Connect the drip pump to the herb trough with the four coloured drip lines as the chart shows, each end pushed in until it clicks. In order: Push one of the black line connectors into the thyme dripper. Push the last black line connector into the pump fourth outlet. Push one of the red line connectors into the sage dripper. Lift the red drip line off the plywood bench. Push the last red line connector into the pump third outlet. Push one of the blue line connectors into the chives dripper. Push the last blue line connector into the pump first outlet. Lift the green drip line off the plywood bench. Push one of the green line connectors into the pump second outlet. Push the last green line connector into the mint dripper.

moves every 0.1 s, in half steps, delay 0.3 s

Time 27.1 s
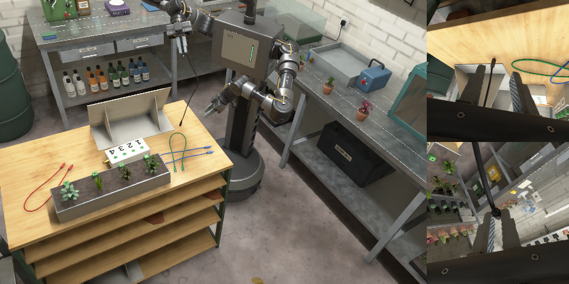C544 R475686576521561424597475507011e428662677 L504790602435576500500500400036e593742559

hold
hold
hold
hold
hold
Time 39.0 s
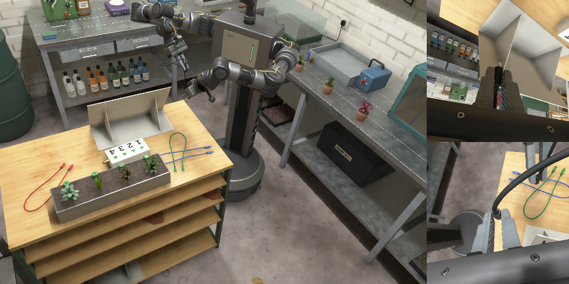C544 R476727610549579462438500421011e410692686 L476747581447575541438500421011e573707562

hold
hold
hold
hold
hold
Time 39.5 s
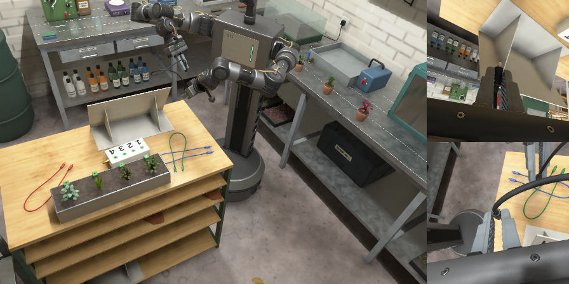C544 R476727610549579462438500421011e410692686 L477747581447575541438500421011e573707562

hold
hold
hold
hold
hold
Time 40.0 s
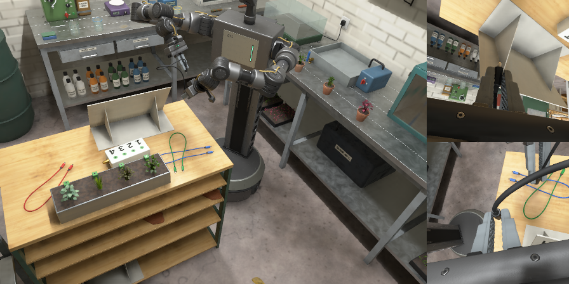C544 R476727610549579462438500421011e410692686 L477747581447575541438500421011e573707562

B499500504
B495500515
B490500532
R506498499 L506498499 B486499548
R510498500 B482499561
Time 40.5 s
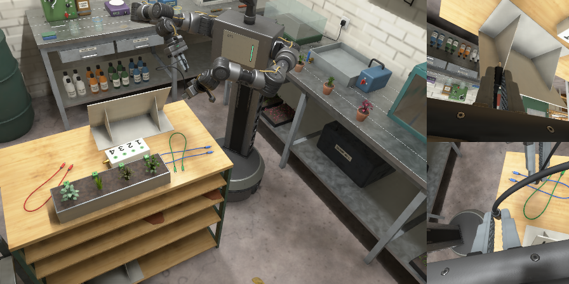C544 R477727610549579462439500421011e410692685 L477747580447575541439500421011e573707562

R510498498 L510498498 B479499568
B478499571
B479499571
B480499565
B483499555
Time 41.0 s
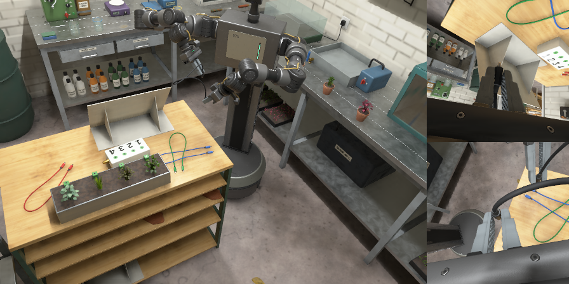C544 R497727603555579471453500412011e418692666 L502747574441575531453500412011e600707573

B487499542
L496500499 B492500526
B498500510
R492502499 L492500499 B506500507
B515500516
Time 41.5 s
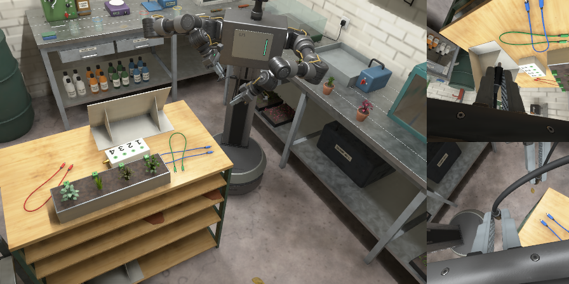C544 R524727599560579484475500403011e432692643 L536747573435574517475500403011e631707593

B525500528
L509504492 B534501540
R510502490 L510504490502500502500 B542502550
B549502559
B555503565
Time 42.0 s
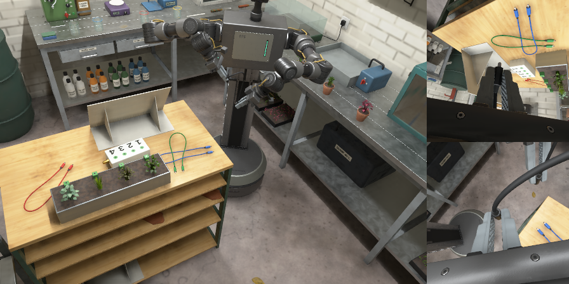C544 R529727591561578488481500402011e436692630 L543746565435575512481500402011e637707592

B560504571
L504500499 B565504576
R508500499 B567505578
B569505583
B569505582
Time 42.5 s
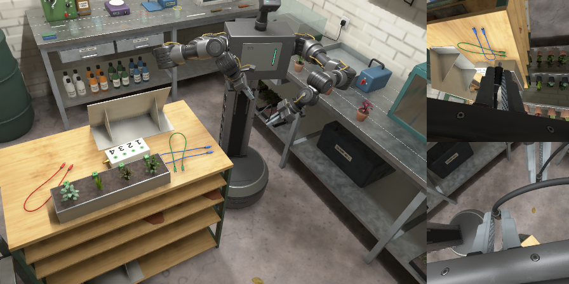C544 R560727556562578503505500400011e458692576 L579747534433575497505500400011e662707583

B567505578
L497496507 B565505577
B560504571
B555504563
B548503556
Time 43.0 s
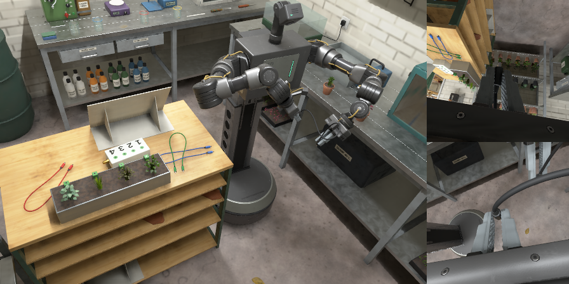C544 R609727524558579521534500406011e504692514 L634747509437574478534501406011e697707581

B541502547
R493496505 B533502538
L492496503 B524501528
R492498503 L494498501 B514501516
hold
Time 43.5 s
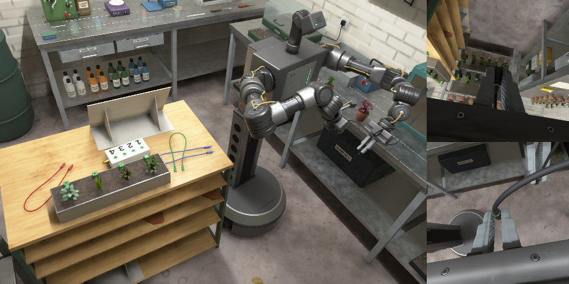C544 R648727511552579533553500415011e551692477 L676747502443574465553501415011e724707586

L490496502
R492496503 L492496503500500498500
hold
hold
hold
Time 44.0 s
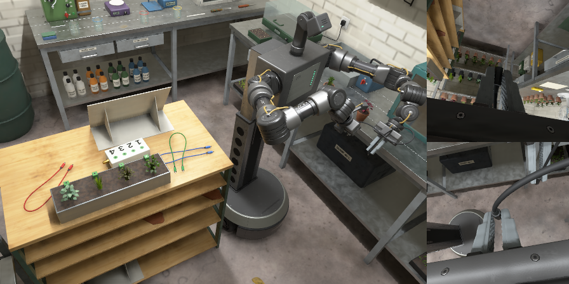C544 R655727510551579535556500417011e563692470 L683747501445574463556500417011e730707587

L500500500
hold
hold
hold
hold
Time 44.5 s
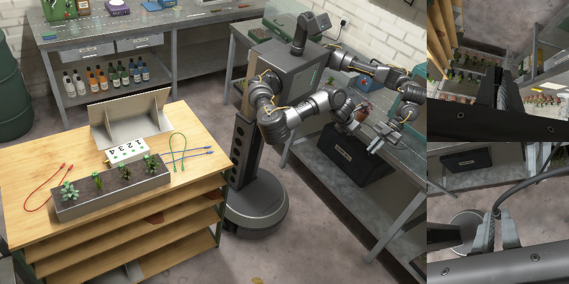C544 R656727510551579535556500417011e563692470 L683747501445575463557500418011e730707588

B500500500
hold
hold
hold
hold
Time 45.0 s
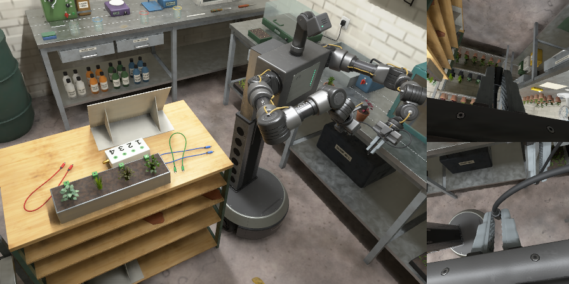C544 R655727510551579535556500417011e563692470 L683747502445575462557500418011e730707588

hold
hold
B502500498
B506500494
B510500488
B514500482
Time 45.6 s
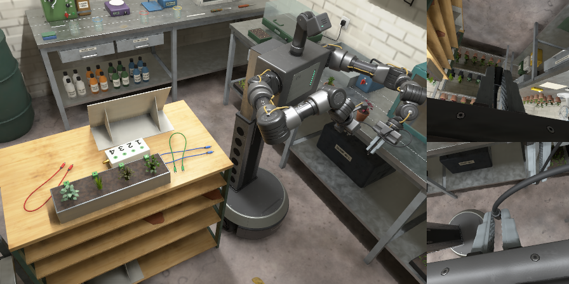C544 R655727510551579535556500417011e563692470 L683747502445575462557500418011e730707588

B518500477
B522499472
R498500498 L498500498 B526499467
R498500498 L498500498 B530499464
B534499460
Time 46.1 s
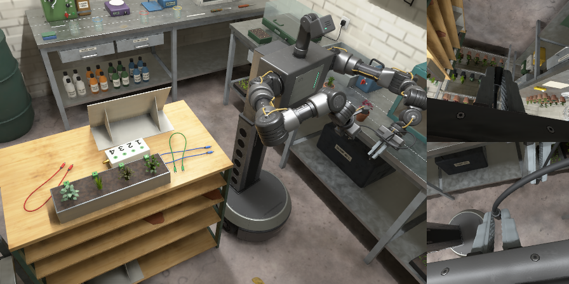C544 R655727504552579533553500415011e561692467 L682747494444575465553500415011e733707578

B537498455
B541498450
B544497447
B548497444
R498500498 B551497442
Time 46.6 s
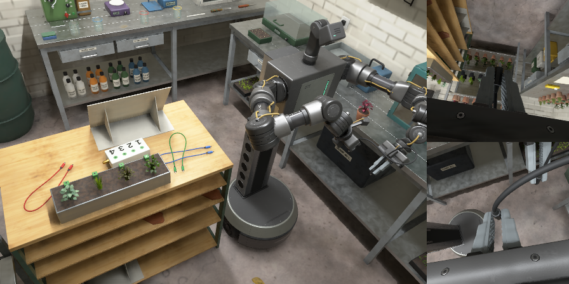C544 R649727483556579525540500408011e552692460 L675747469439574473540500408011e737707549

L498500498 B555496439
B557496435
B560496434
B561495433
B564495429
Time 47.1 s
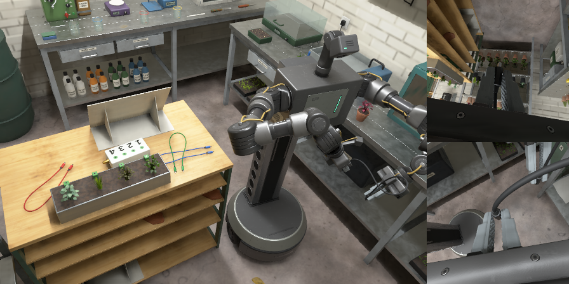C544 R635727454560579512520500402011e536692453 L657747435435574487520500402011e735707501

L496498503 B566495427
R496500501 B568495426
B570494423
B572494422
B574494420
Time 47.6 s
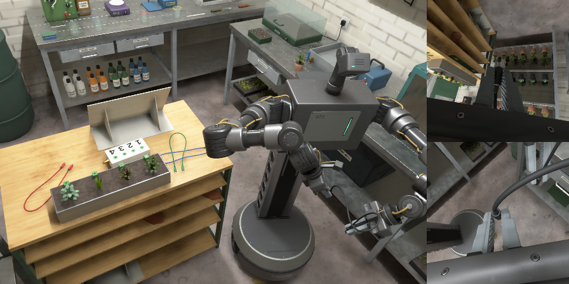C544 R610727423562579496493500400011e515692448 L626747399433575504494500400011e719707443

B574494420
B575493417
B575493417
B575493418
B574494420
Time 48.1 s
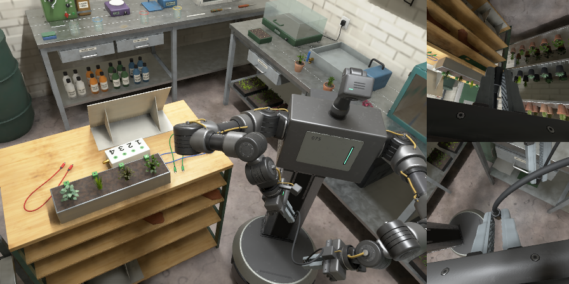C544 R572727396558579478464500407011e489692449 L581747368438574524464500407011e683707384

B576493417
B575493417
B575493418
B574494421
B573494423
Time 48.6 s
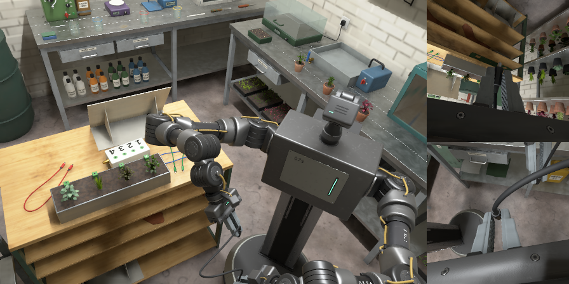C544 R527727382548579461437500422011e464692458 L527747353448574542437500422011e629707337

B571494424
B570495425
B568495427
B567495429
B565495430
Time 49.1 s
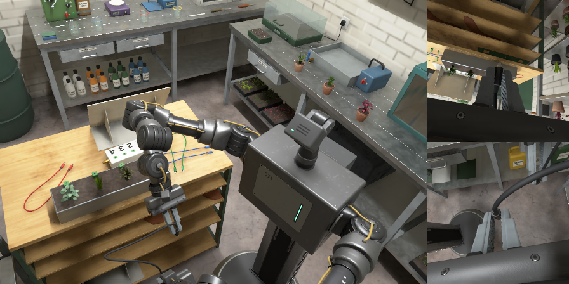C544 R481727383534579449417500445011e444692474 L472747355463574556417500445011e563707308

B562496435
B559496438
B557497440
R502498500 B554497444
L502498500 B552497446
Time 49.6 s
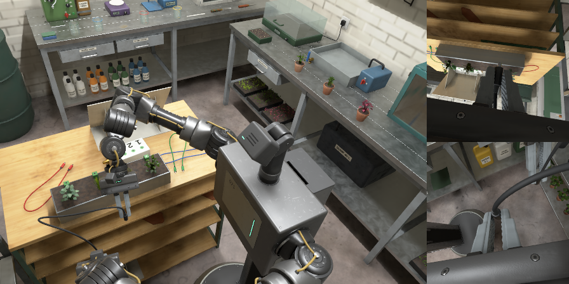C544 R444727393521579442406500467011e430692493 L429747369478575563406501467011e500707301

B549498448
B544498454
B541498457
B538499461
B534499466
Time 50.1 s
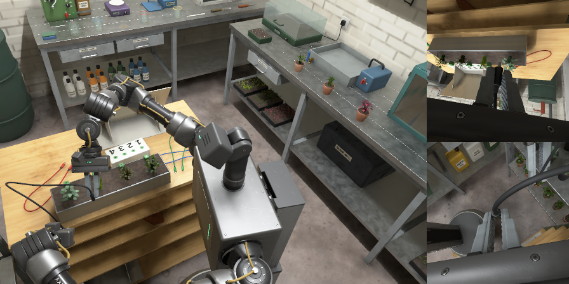C544 R412727412506579438400500490011e423692510 L392747391494575566400500490011e449707308

B531499468
L502500498 B527499472
B523500477
B519500481
B515500483
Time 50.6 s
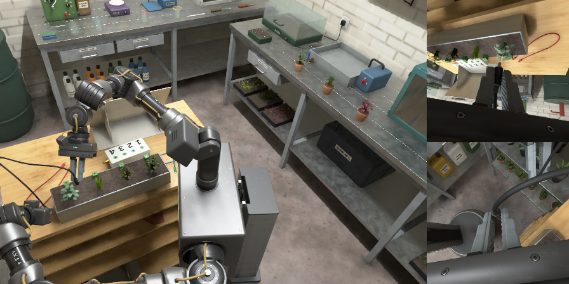C544 R396727426497579438400500505011e420692523 L372747410504575567400500505011e415707319

R503498495 L503498495 B511500487
L502498498 B507500491
hold
B501500492
B502500482
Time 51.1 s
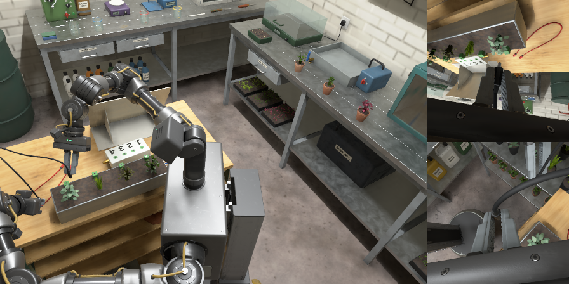C544 R389727433493579439401500511011e419692529 L365747417507575566401500511011e400707325

L502500502 B504500470
R499500506 L499502506 B505500459
B506500449
B507500440
L503498504 B508500434
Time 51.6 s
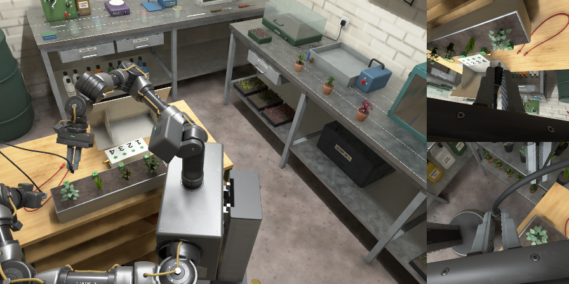C544 R390727438490579439401500516011e423692533 L364746423510574566401500515011e394707330

R504498501 B509499427
R502500502 B509499423
B509499421
B509499422
B510499422
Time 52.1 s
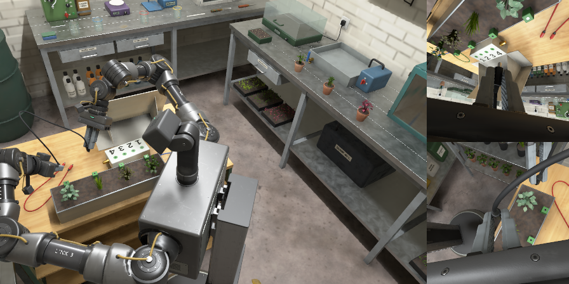C544 R396727464477579443407500537011e450692549 L368747456525575562407500537011e377707359

B509499426
B508499433
B507499441
B506499450
L499498496 B505500459
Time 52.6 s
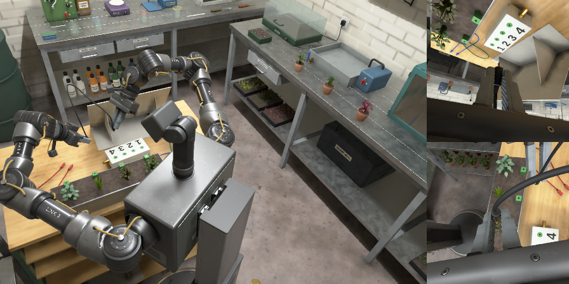C544 R414727497460579452423500564011e489692560 L385747498543575551423500564011e364707398

R499498496 B503500470
R497498496 L497500496 B501500482
L497500494
R497500494
hold
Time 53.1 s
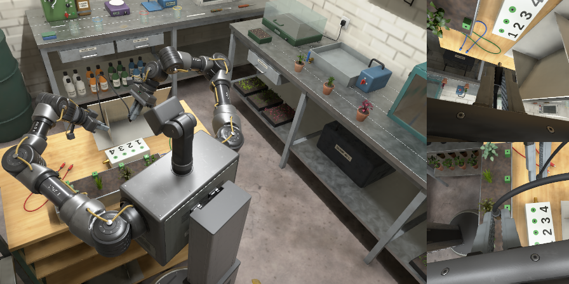C544 R427727510454579459434500575011e513692561 L398747515550575544434500575011e362707423

hold
hold
hold
hold
hold
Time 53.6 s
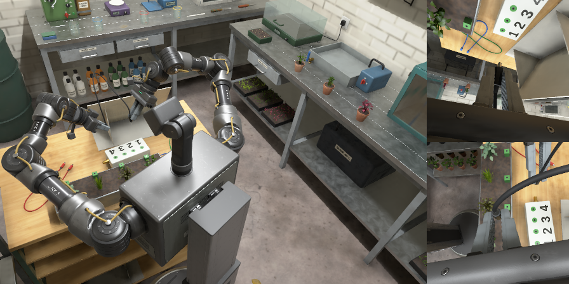C544 R427727510453579460434500575011e514692561 L399747515550575544434500575011e362707424

hold
R493508497500496500500 L501508504
R486520492500490500500 L500520510
R473542485500482500500 L499542518
R461562479498476500500 L496564525
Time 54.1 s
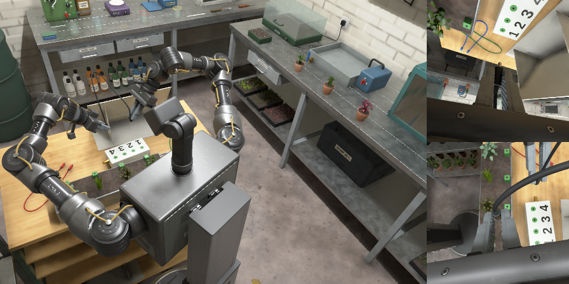C544 R427727510453579459434500575011e514692561 L399747515550575544434500575011e362707424

R453586476498474502500 L497592527500502502500
R451600476498476502500 L497610527
R457608477498478502500 L500618520
R466610480498482502500 L501616514500500502500
R477606486498486502500e471558495 L501608506
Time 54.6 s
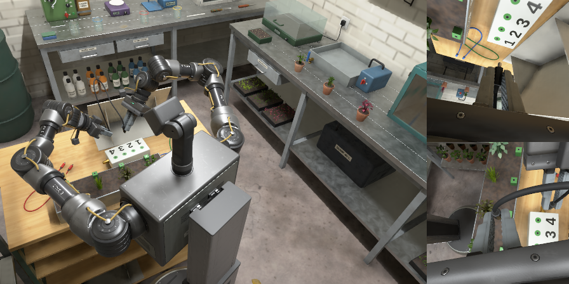C544 R419742505461578451422500562011e504699561 L399762521551575543435500576011e364713428

R486592490498490502500 L498594502
R493568495500494502500 L500572500498500500500
R497542496500496502500 L502552500
R500518498 L502532500
L500520500
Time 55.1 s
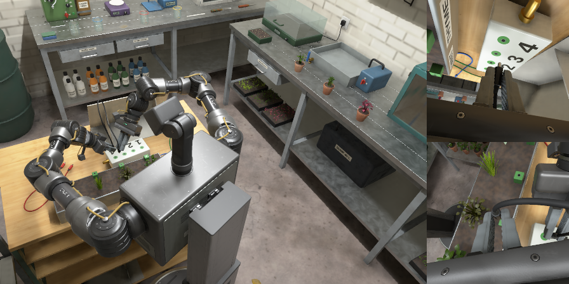C544 R412766502467577445414500551011e494714559 L398787523550575543435500576011e368729432

L500508500
hold
hold
hold
hold
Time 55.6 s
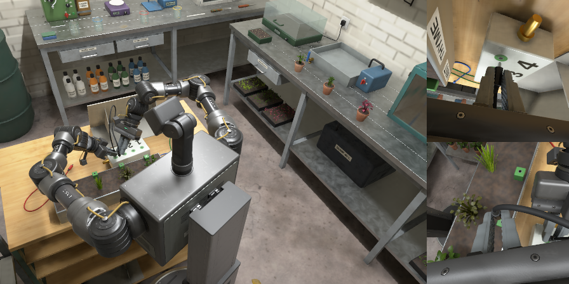C544 R412771501468577444413500550011e493718559 L398796523550576542436500577011e370733433

hold
L500502500
R500500500 L500506500
L500510500502502500500
L500512500
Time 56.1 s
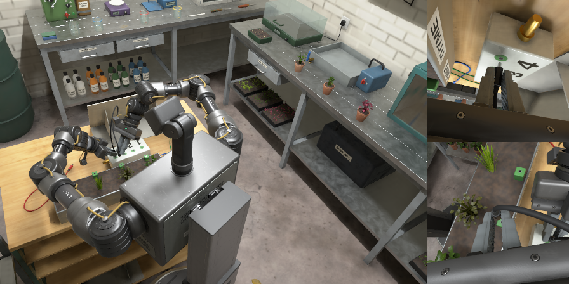C544 R412771501468577444413500550011e493718559 L398796523550576542436500576011e370733433

L500512500
L502508500
L500506500
hold
hold
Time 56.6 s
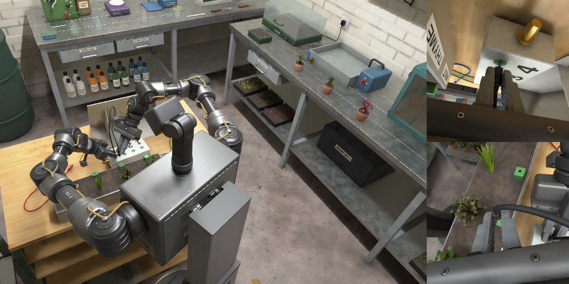C544 R412771501468577444413500550011e493718559 L399798524551575542436500577011e370735433

hold
L500508500
L500514500
L500518500
L500520500
L500522500
L500524500
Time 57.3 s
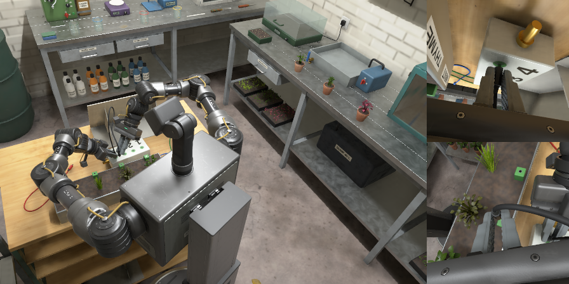C544 R412771501468577444413500550011e493718559 L399799524551575543436499577011e371735433

L500522500
hold
hold
L500510500
L500504500
L500500500
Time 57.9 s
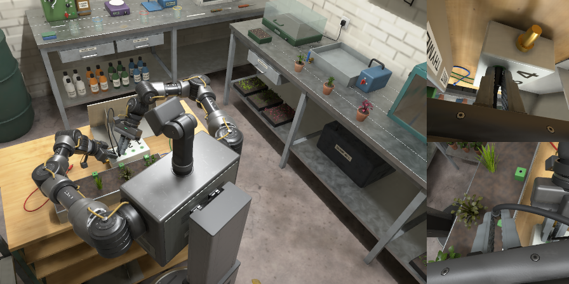C544 R412771501468577444413499550011e493718559 L399800524551574543436499577011e371736433

L500496498
hold
hold
hold
hold
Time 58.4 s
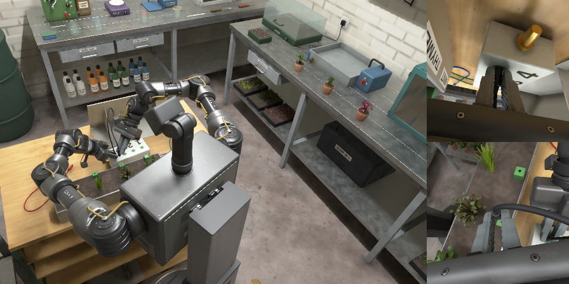C544 R412771502468576444413500550011e493718559 L399800524551575542436500577011e371736433

L500498500500500500512
hold
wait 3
R500506500 L495496495
R500514500500500498500 L488488490
R500526500 L476470480
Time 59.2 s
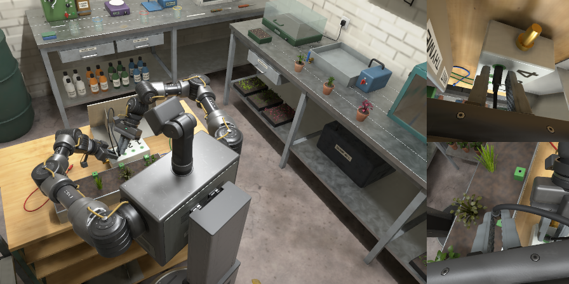C544 R412771501468577444413500550011e493718559 L399800524551575542436500577023e371736433

R500534500 L469452473
R500538500 L464436470
R500536498 L469430473e470456469
R502526498 L478444480e478462478
R502518500 L488462488
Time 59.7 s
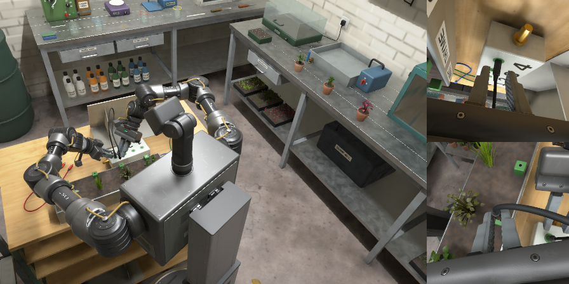C544 R412777502468577444413501550011e493720559 L393793520550575542436499577023e367733430

L495482495
hold
hold
hold
hold
